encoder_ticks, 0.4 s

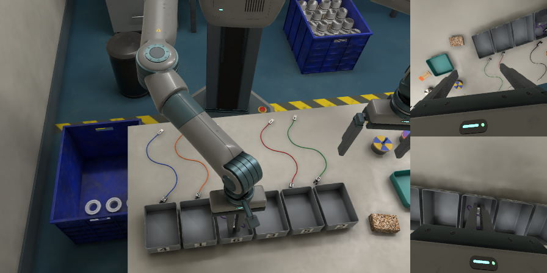R joints 86 2 -95 45 -93 78 -146, 794 -6 27, 10 2 -99, 18 -98 0, 9. L joints 103 45 -91 89 -81 98 -136, 655 313 223, 0 0 -100, 0 -100 0, 128. Torso joints 649. Camera 1101 -78 905, -56 -2 -83, -5 100 1
3022,2068,966,2564,990,2933,389,9,3216,2561,1010,3057,1123,3161,502,128,649

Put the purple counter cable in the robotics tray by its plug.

3018,2052,966,2532,991,2933,373,0,3216,2560,1010,3056,1123,3161,502,128,649
